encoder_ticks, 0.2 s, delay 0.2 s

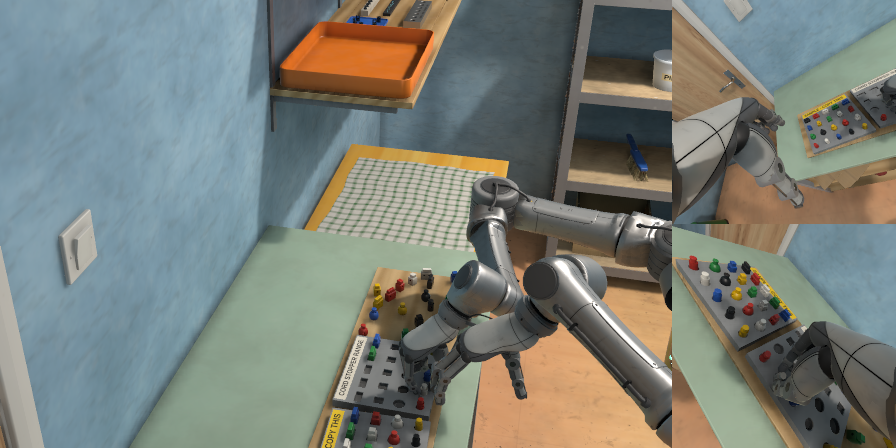R joints 82 48 -74 123 55 -80 84, 605 -31 42, -5 0 -100, 97 22 -5, 7, tips 16 33 134, 18 64 135, 7 48 68, -11 45 60. L joints 105 82 -67 106 -88 85 -131, 549 247 278, 0 0 -100, -100 0 0, 104, tips 9 10 133, 25 -112 135, 6 -113 135, -11 -113 131. Torso joints 502. Base. Camera 751 1284 1164, 2 -86 -50, -100 -2 1
2978,2591,1202,3452,2678,1138,2998,7,16,33,134,18,64,135,7,48,68,-11,45,60,3239,2983,1284,3256,1041,3018,562,104,9,10,133,25,-112,135,6,-113,135,-11,-113,131,502,0,0,2048

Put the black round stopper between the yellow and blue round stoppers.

3014,2620,1220,3462,2733,1132,2990,16,14,28,134,17,73,135,6,47,78,-11,43,70,3241,2982,1284,3254,1042,3020,561,104,9,10,133,25,-112,135,6,-113,135,-11,-113,131,501,0,0,2048
